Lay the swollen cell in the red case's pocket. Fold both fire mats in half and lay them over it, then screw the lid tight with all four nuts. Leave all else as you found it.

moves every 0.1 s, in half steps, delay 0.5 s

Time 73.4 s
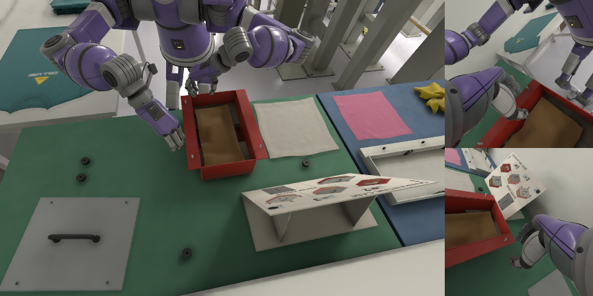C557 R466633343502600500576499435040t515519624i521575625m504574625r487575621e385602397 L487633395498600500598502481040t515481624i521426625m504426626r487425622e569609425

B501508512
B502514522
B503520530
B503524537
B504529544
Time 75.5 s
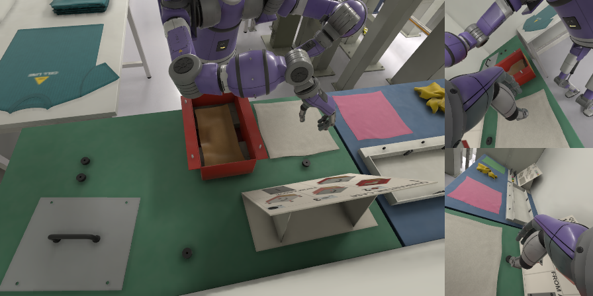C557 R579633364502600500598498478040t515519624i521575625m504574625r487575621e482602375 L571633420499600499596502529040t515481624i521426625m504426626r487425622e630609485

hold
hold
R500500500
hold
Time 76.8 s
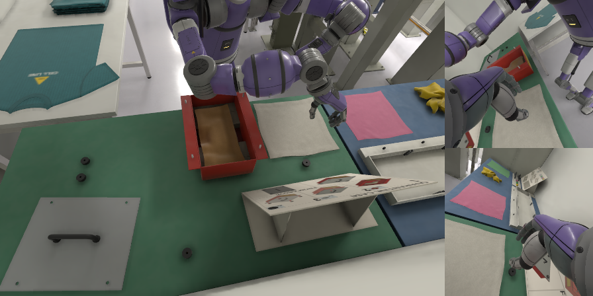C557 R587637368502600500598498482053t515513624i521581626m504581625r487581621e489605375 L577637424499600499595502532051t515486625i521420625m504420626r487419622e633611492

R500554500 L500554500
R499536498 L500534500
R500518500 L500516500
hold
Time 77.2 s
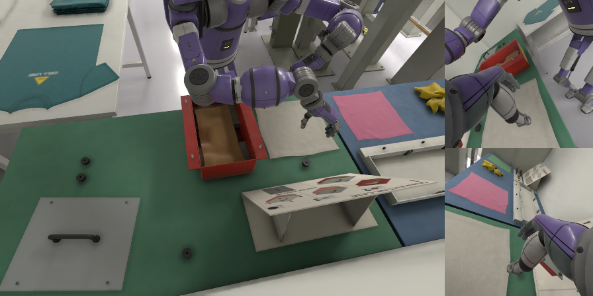C557 R587654367502600500598498481069t515505624i521589625m504589625r487589621e488614376 L578654423498600499595502532070t515496625i521411625m504411626r487410622e632616495

hold
hold
R498508501 L499508498
R497518502498502501500 L497516500
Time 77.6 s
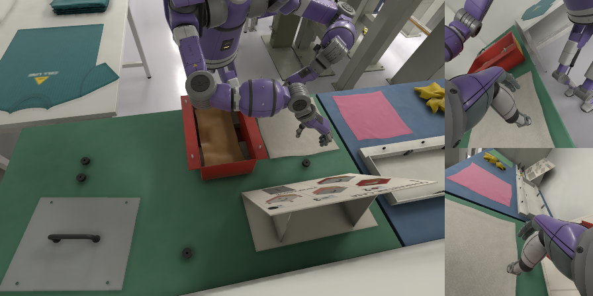C557 R587664367502600500598498481069t515505624i521589625m504589625r487589621e488618377 L578664423498600499595502532070t515496624i521411625m504411626r487410622e631619496

R494532502 L496530501501502502500
R493540501500502500500 L496540501
R492544499 L496546501
R493542501500502500500 L496542501
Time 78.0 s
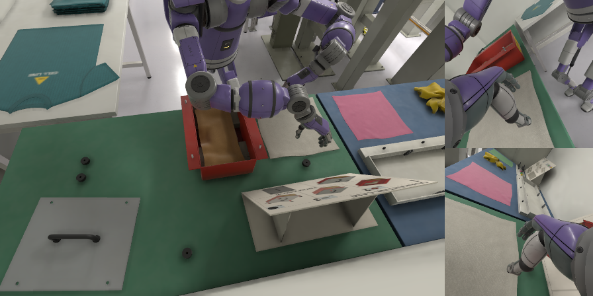C557 R587664367502600500598498481069t515505624i521589625m504589625r487589621e488618377 L578664423499600499595502532070t515496624i521411625m504411626r487410622e631619496

R496534501 L497532502498502501500e498504501
R498526501 L498524501
R500514500 L500516500
R500510500 L500510500
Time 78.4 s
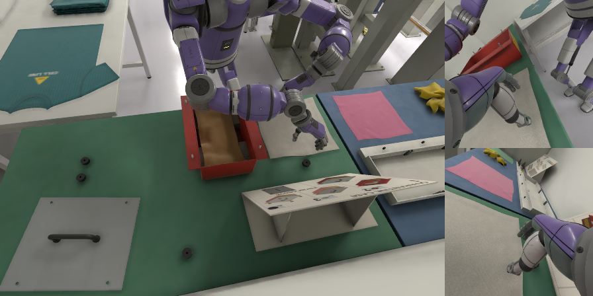C557 R585672368502600500598498480069t515505624i521589625m504589625r487589621e487622378 L577672423498600500595502531070t515496624i521411625m504411626r487410622e630622496

hold
hold
R500506500500500500500t500505500i500497500m500497500r500497500 Lt500497500i500503500m500503500r500503500
Rt500507500i500495500m500495500r500494500 L500506500500500500500t500495500i500505500m500505500r500505500
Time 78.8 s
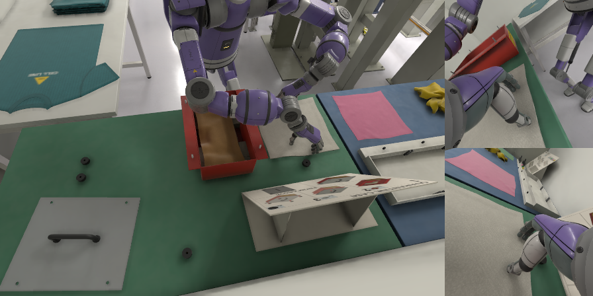C557 R585677368502600499598498479069t515505624i521589625m504589625r487589621e486625379 L576677424497600499595503531070t515496624i521411625m504411626r487410622e630623496

Ri500495500 Lr500505500
Rt500502500i500495500m500495500r500495500 Lt500494500i500505500m500505500r500505500
R499508498i500495500m500495500r500495500 Li500505500m500505500r500505500
Ri500495500r500495500 Li500505500r500505500
Ri500495500m500495500r500495500 Lt500499500i500505500m500505499r500505500
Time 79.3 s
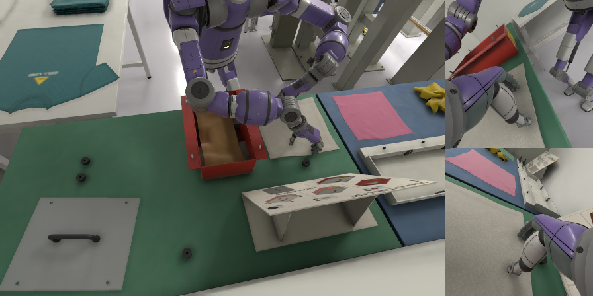C557 R585678368502600499598498479068t515505624i521587625m504588625r487586621e486625379 L576678424498600499595502531069t515496624i521413625m504412626r487413622e629623495

Ri500495500r500495500 Li500505500m500505499r500505500
Ri500495500m500495500r500495500 Li500505500m500505500r500505500
Ri500495500m500495500r500495500 Li500505500m500505500r500505500
Ri500495500m500495500r500495500 Li500505500m500505500r500505500
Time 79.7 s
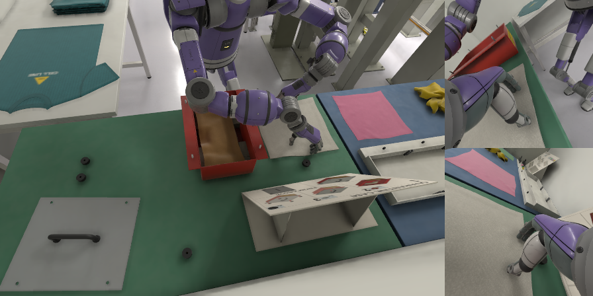C557 R585678368502600499598498479065t515504624i521583625m504585625r487581621e486625379 L576678424498600499595502531065t515495624i521417625m504414626r487419622e629623495

Ri500495500m500495500r500495500 Li500505500m500505500r500505500
Ri500494500m500495500r500495500 Li500506500m500505500r500505500
Ri500494500m500495500r500495500 Li500506500m500505500r500505500
Ri500494500m500495500r500495500 Li500507500m500505500r500505500
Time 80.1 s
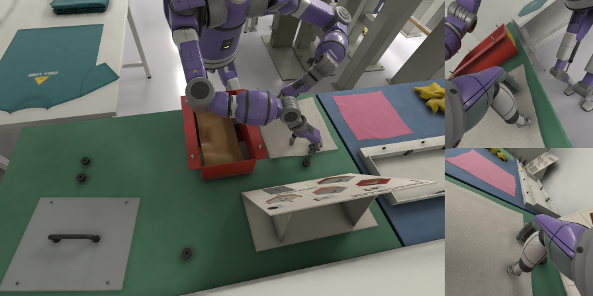C557 R585678368502600499598498479061t515504624i521578626m504583625r487574621e486625379 L576678424498600499595502531062t515496624i521421626m504417625r487425622e629623495

Ri500493500m500495500r500495500 Li500507500m500506500r500505500
Ri500492500m500495500r500495500 Li500508499r500505500
Ri500491499m500494500r500495500 Li500509499m500506499r500505500
Rm500494500r500495500 Li500509499m500506499r500505500
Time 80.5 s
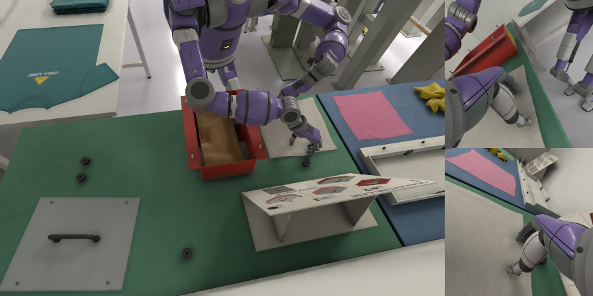C557 R585677368502600499598498479058t515504624i521574626m504580625r487568621e486625379 L576678424498600499595502531058t515496624i521425626m504421626r487431622e629623495

Ri500496499m500494500r500495500 Li500508499m500506499r500506500
Rm500494499r500495500 Li500508499m500505500r500506500
Rm500497499r500495500 Li500502499m500505500r500506500
Rt501521499i499488497m500494498r500507500 Lm500505500r500506500
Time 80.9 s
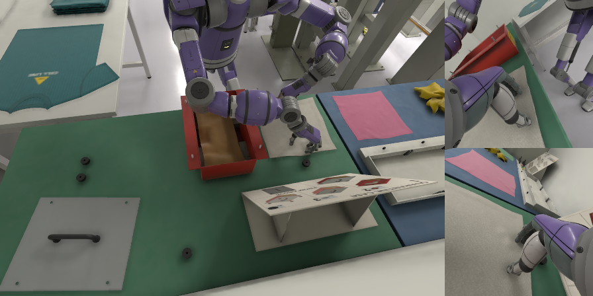C557 R585677368502600499598497479053t515504624i521569627m504576626r487560621e486625379 L576677423498600499595503531053t515497624i521431626m504426626r487439622e629623495

Rt502538494i499479493m500490497 Lm500506500r500506500
Rt504551486i498473488m500486495r500505500 Lr500505500
Rt504545485i499479491m500486496r500497500 Lt500488500i500504499m501503498r500492500
R503504500t502529488i497483494m500488498r500492500 L504508502t501469497i500513496m501508496r500488499
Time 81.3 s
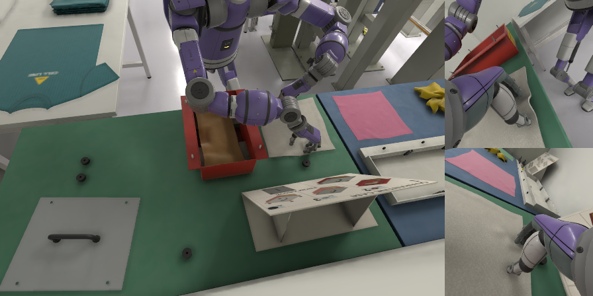C557 R585677368502600499598497479051t515504624i521566626m504573626r487555622e486625379 L576677423498600499595503531048t515496624i521436626m504430625r487445622e629623495

Rt502529487i496482493m501491499r500492500 Lt503453490i499522492m501513495r500491500
R499506498t504532485i498478491m501492499r500491500 L500504500t504451485i499523490m500515495r500499500
Rt504535483i497476489m500492499r500493500 L496504498t504463485i499517493m500513497r500506500
Rt504537482i497476488m500491498 Lt504472487i499518493m500511498r500508500
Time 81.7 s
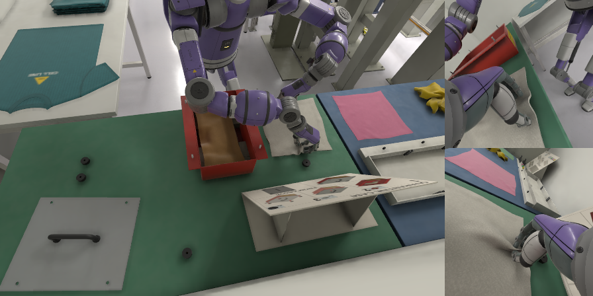C557 R585678368502600499598498479007t517533621i524549620m504560621r487561622e486625379 L576677423498600499595503531048t515496624i521436625m504432626r487452622e629623495

Rt505539480i497476487m500490497 L500504500t504471486i499520492m501510498r500508500
Rt505541479m501489496 Lt504468484i497522491m501511497r500507500
Rt505542479m502489496 Lt504465483i497523490m501511496
R497510500t505543478m502489495 L503506500t504464482i497524488m500512496
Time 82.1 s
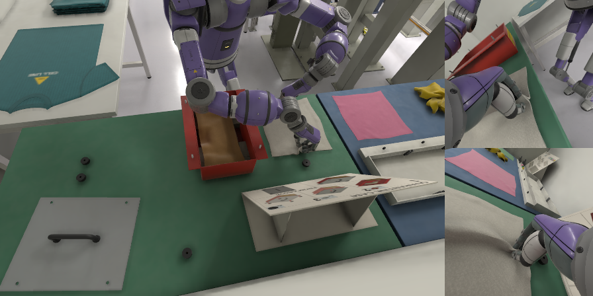C557 R585678368502600499598498479002t516531623i520547624m505551622r487550622e486625380 L576678424498600499595502531003t516466621i520450621m504446621r487442622e629623496

Rt505544478 Lt505461481i497524486m500513495
Rm502489495 Lt505460480m501514494
Lt505459480
Rt505544477m500488494 Lt505459479
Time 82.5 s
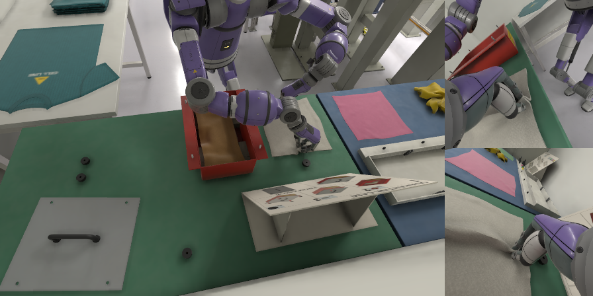C557 R585678368502600499598498479001t515530624i521545624m503547623r487548622e486625380 L576678424497600499595503531001t516468623i521453624m505452623r487452622e629623495

R497510500 Li497524486
hold
hold
R497504500 L503502500
R497498500 L504496502
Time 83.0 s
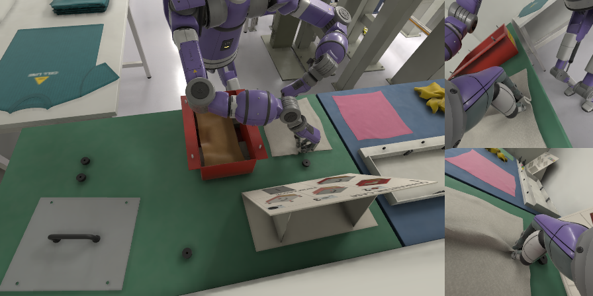C557 R585678368502600499598498479001t516531624i521546624m505547624r487547622e486625380 L576678424497600499595503530000t516469623i521454624m504454624r487453622e629623495

R497486500 L504484502t505458479
R496470498 L503470500502498499500
R499450498 L503452500
R500436500 L503436500t505458478
R500424500 L503422500
R499412498 L499414498
R495404496e499448486 L495406496
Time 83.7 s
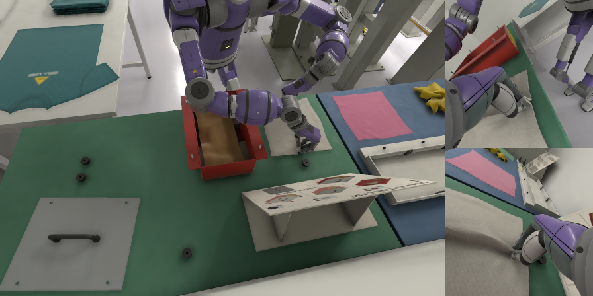C557 R585676368502600499598498479001t516531624i521546624m505547624r487547622e486625379 L576675424498600499595503531000t516468623i521453625m504453625r487453622e630623496

R490404497e495446486 L489404496
R481404492e490448487 L479402493
R471408489501498502500e481454489 L466408489
R457418483e467462490 L454418483502498499500
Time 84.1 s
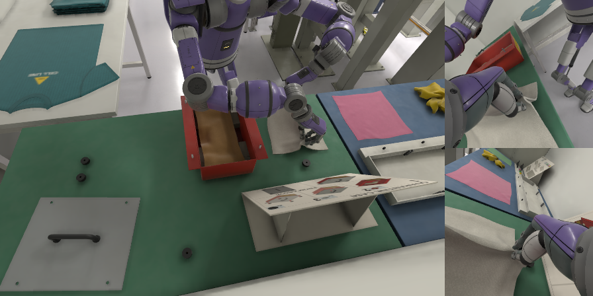C557 R585662368502600499598498479001t516531624i521546624m505547624r487547622e485619377 L577661424498600499595502531000t516468624i521453625m504453625r487453622e631618496

R447422480e457460490 L443424478
R438426475500498500500 L433428476501498502500
R433428476500496500500 L426430474501498502500
R428434475 L424432473500496500500e476464404
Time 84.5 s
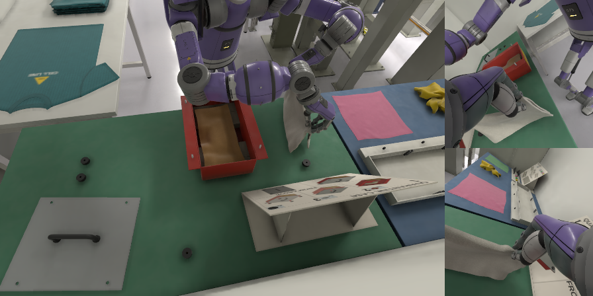C557 R581639366502600499598498479001t516531624i521546624m505547624r487547622e483606374 L573639422498600499595502531000t516468624i521453625m504453625r487453622e632613487

R426440476501498502500 L422440474e470456409
R424452478 L422452477498498501500
R424464480501498502500 L420466478
R420478481 L417480481
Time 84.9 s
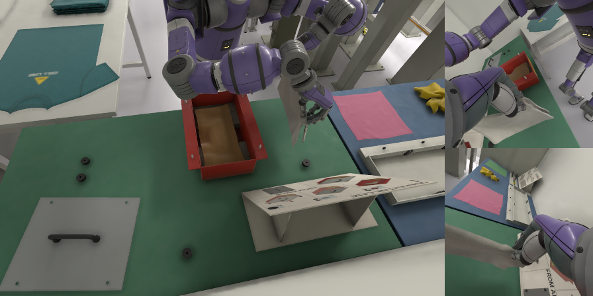C557 R570625362502600499598498480001t516531624i521546624m505547624r487547622e476601372 L561625418498600500595502533000t516468624i521452625m504453626r487453622e631611474

R417488481 L415488482
R417496484 L417494484
R421500486 L421498486
R433500489 L433502489
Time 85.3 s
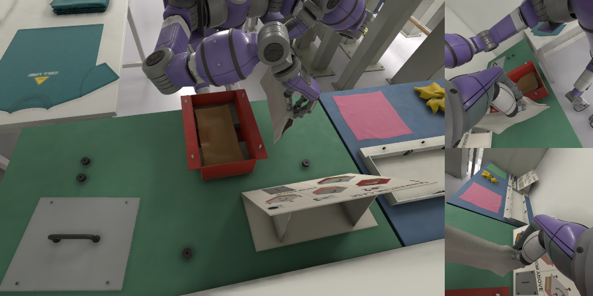C557 R553613357502600500598498482001t516531624i521546624m505547624r487547622e461595372 L543613413498600500594501534000t516468624i521452625m504453625r487453622e622602450

R447500490 L444502490
R461500492 L461500492
R474502495e475496510 L474500495
R488500497
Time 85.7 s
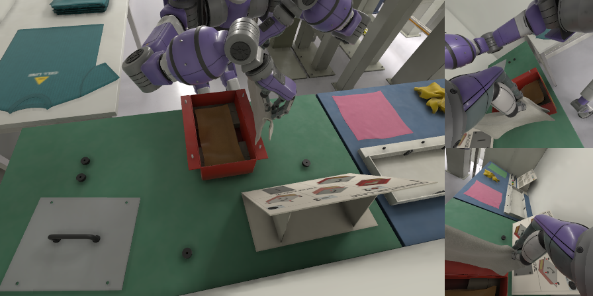C557 R537611354502600499598498482001t516531624i521546624m505547624r487547622e451596374 L527611409499600500594501534000t516468624i521452625m504453625r487453622e614598439

hold
hold
hold
hold
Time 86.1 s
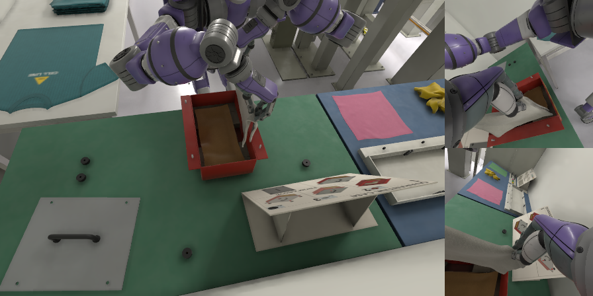C557 R526611352502600500598498482001t516531624i521546624m505547624r487547622e440597377 L516612407498600500594502534000t516468624i521452625m504453625r487453622e605596431

hold
hold
hold
hold
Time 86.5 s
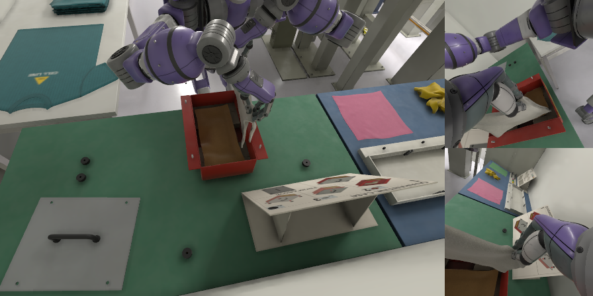C557 R526611352501600500598499482001t516531624i521546624m505547624r487547622e440597378 L516612407498600500594502534000t516468624i521452625m504453625r487453622e605596430

hold
hold
hold
hold
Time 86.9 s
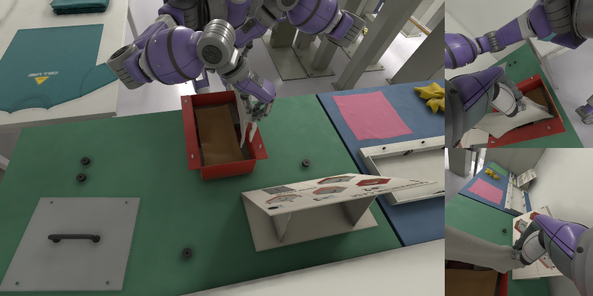C557 R526611352501600500598499482001t516531624i521546624m505547624r487547622e440597378 L516612407498600500594502534000t516468624i521452625m504453625r487453622e605596431

hold
hold
hold
hold
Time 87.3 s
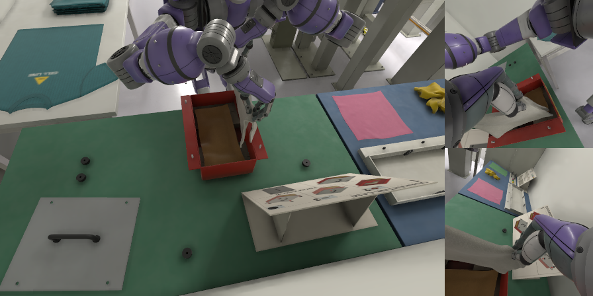C557 R526611352501600500598499482001t516531624i521546624m505547624r487547622e440597378 L516612407498600500594502534000t516468624i521452625m504453625r487453622e605596431

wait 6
R500502500
R500510500 L500508500
R500520500 L498520501
R501536502 L498536501
R501552502 L498552501e509526508
R498566501499500498500 L498564501
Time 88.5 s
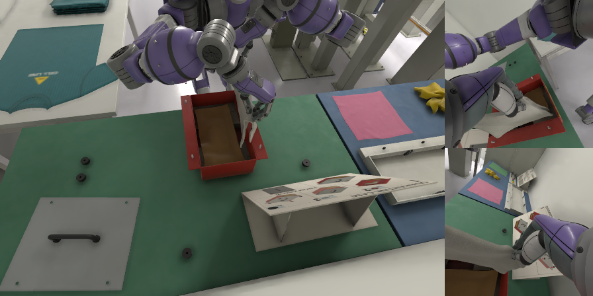C557 R526611352501600500598499482001t516531624i521546624m505547624r487547622e440597378 L516612407498600500594502534000t516468624i521452625m504453625r487453622e605596431

R496572501 L496572501
R489570499 L487570500
R482564496 L479562499
R471554495 L469552496498500501500
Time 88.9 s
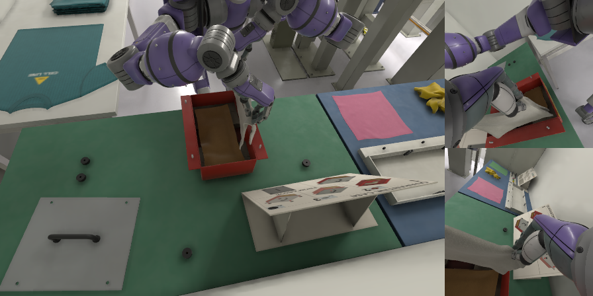C557 R526615352501600500598499482001t516531624i521546624m505547624r487547622e439599378 L516615408498600500594502534000t516468624i521452625m504453625r487453622e605599431

R462546494500498503500 L462546494498500504500
R457542493499498506500 L457542493498500507500
R455540492500500510500 L455540492497500510500
R454540490497500512500 L454540490499500511500
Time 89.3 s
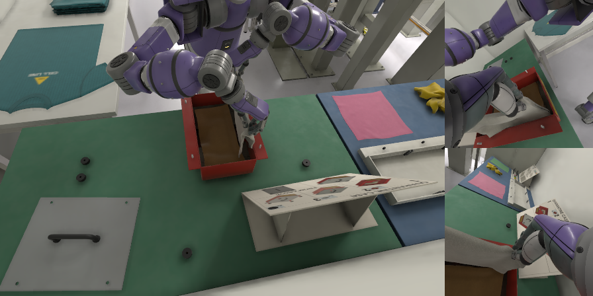C557 R525631352502600499598498482001t516531624i521546624m505547624r487547622e433606381 L514631407498600500594502534000t516468624i521452625m504453625r487453622e606609432

R455536492498500514500 L455538492498500514500
R457536493498500514500e483494511 L457536493497500515500
R461538492497500515500 L462536494497498515500
R467536493495500516500 L468536495497500515500
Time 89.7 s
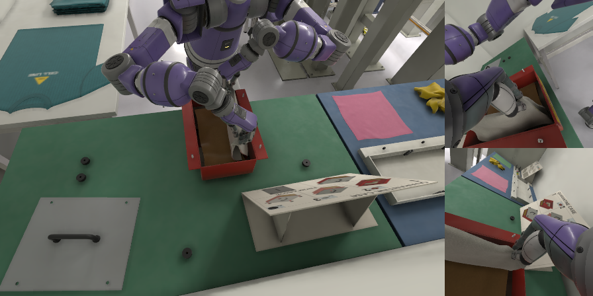C557 R517641351499600499599500483001t516531624i521546624m505547624r487547622e427608385 L506641406495600499594505534000t516468624i521452625m504453625r487453622e600616430

R471538495496500518500 L471538495496500518500
R476536496498500517500 L476536496496500518500
R479536496498500517500 L479536496497500515500
R480532498498500517500 L479532496497500515500
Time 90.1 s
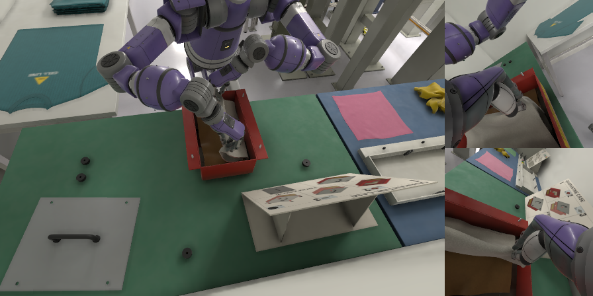C557 R508648349491600498598509483001t516531624i521546624m505547624r487547622e424608387 L497648405486599498593514534000t516467623i521452625m504453625r487453622e597623430

R483526498498500514500 L482526496498500514500
R488520497497500510500 L489520499497498510500
R492514499498500507500 L492514499498498507500
hold
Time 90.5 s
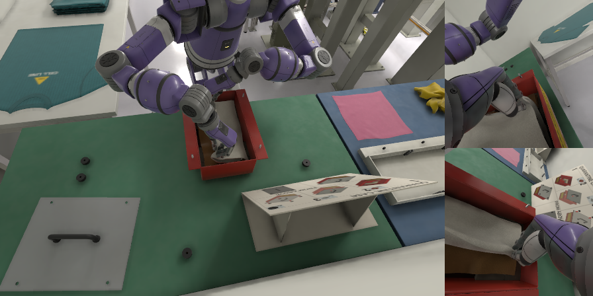C557 R501656348480598495597519483001t516530624i521546624m505546624r487547622e423609388 L490655404475597496591525534000t516467623i521452625m504453625r487453622e594632433

hold
hold
hold
Rt504541480i497481489m500492495r500502500 Lt504464482i497522488m501510494r500497500
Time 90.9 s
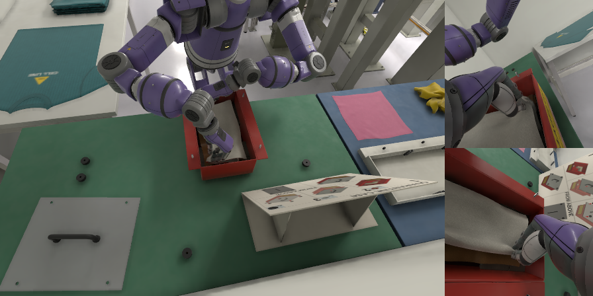C557 R497662347470595494594528482000t516530624i521546624m505546624r487547622e424610387 L487661403466594494588534533000t516467623i521451625m504453625r487453622e593639437

R499500498t502522492i500499498m499506500r499512501 Lt501482493i499504497m500495498r500492500
Rt500498499i500520502m499524502r499522501 Lt499505500i500483500m500476502r498477501
Rt499488501i500524502m499526502r500521501 Lt499515501i500477500m500476500r499476500
Rt499482501i499523499m499520500r502511499 Lt499518501i500477499m501481499r501484499
Rt499489501i499513499m500508499r501507499 Lt500511501i500487500m501492499r502492499
Ri500505500 Lt500503500i500496500
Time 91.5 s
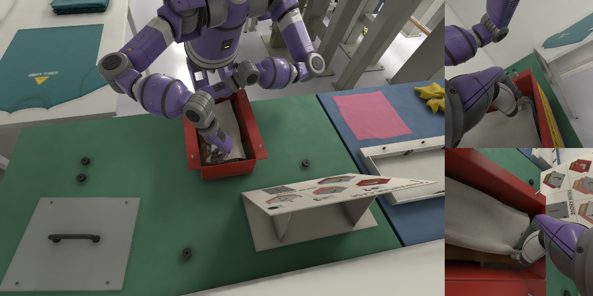C557 R497662347469595493594530482001t516531624i521546624m505547624r487549622e424610387 L486662403465593493587536533000t516467623i521451625m503453625r487452622e593640438

Lt500500501i500501501
Rt500501500
R500496500 L502498499i500501500
R503492500500500497500 L503492500500502497500e505486491
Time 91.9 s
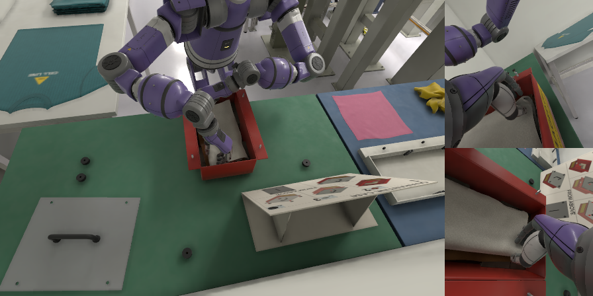C557 R497662347469595493594530482034t515522624i521570626m504573626r487570623e424610387 L486662403465593493587536534035t515478624i521429625m504428625r486428622e593640438

R503486500502500496500 L506486501502502496500
R506476501502500493500 L506478501502500493500
R507466499501502489500 L508466501501500489500
R511452501502500483500 L511452501502500483500
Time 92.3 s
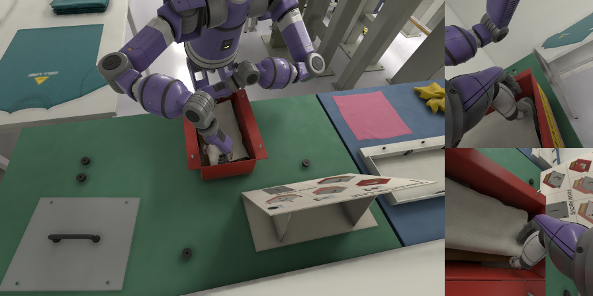C557 R497662347469595493594530482041t515519624i521575626m504575625r487574622e424610387 L486662403465593493587536534040t515481625i521426626m504425625r488425621e593640438

R512438503504500479500 L512438503504500479500
R510428500506502475500 L520428502506498475500
R506424495505504474500e485478509 L530424502505496474500
R496430488504510476500e480478513 L545428503506492475500
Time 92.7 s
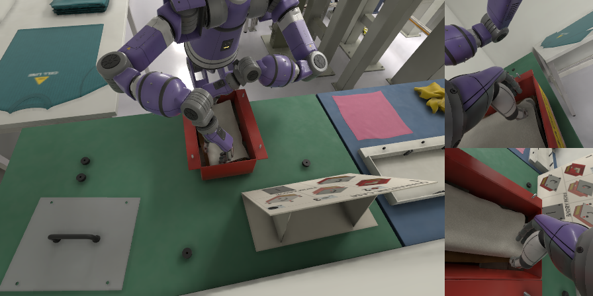C557 R498657347474596494595525482040t515519624i521575626m504575625r487574622e423609388 L488657403469595494589531533040t515481625i521426625m504425625r488425621e593635434

R484440482504514479500e477478516 L564438504504488479500
R469456473505520484500e476486518 L584454503503480485500
R455472464504526489500 L602468504503474490500
R445486459504530495500 L616478503504472495500
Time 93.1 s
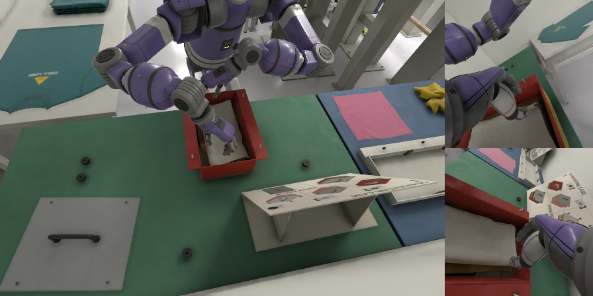C557 R501643347490599498598509481040t515519624i521575626m504575625r487574622e421606389 L493643403486599497592514535040t515481625i521426625m504425625r488425621e592620426

R440496455504532499500 L622488504503470498500
R438498452504534499500 L626490503502468499500
R436500453503534500500 L626490503502468499500e582488599
R436500453503534500500 L626490503502468499500
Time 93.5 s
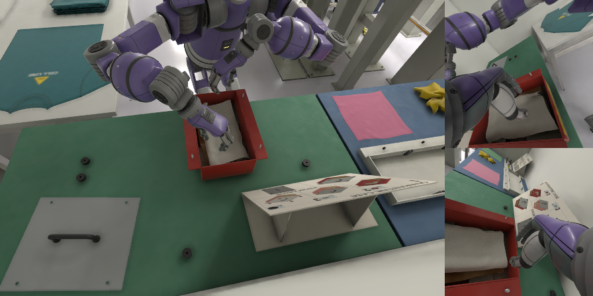C557 R495633342502600501595498468040t515519624i521575626m504575625r487574622e416602393 L510633404497600498588503548040t515481625i521426625m504425625r488425621e602609430

R436500453502534499500 L625490504502468499500
R436500453503534498500 L628490505502468499500
R436500453502534499500 L628488505502466499500
R437500455502534499500 L625490504502468499500
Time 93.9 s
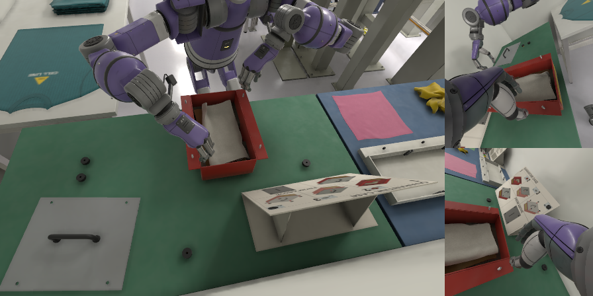C557 R482633333504600503584498446040t515519624i521575626m504575625r487574622e412601397 L536630405498600499575502566040t515481625i521426625m504425625r488425621e620608448

R436500453502534499500 L626490503500468497500
R435500452503534498500 L628490502500466497500
R436502453503534498500 L626488503502466499500e507478578
R437502455502534499500 L624488503500468500500e503480569
